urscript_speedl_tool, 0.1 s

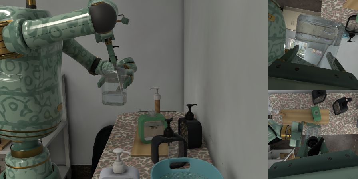R -88 170 1295, 21 98 -4, 13 -6 -99, 33. L -93 268 1279, -27 18 -95, 96 1 -27, 95. Base. Camera 1260, -1 22 98, 100 3 0

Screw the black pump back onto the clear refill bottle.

speedl(in_tool([0.018, -0.033, 0.004, 0.24, -0.53, -0.01]), a=5) # right
rq_move(200) # right
speedl(in_tool([0.000, 0.000, 0.000, 0.00, 0.00, 0.00]), a=5) # left
rq_move(60) # left
set_base([0.000, 0.000, 0.00])
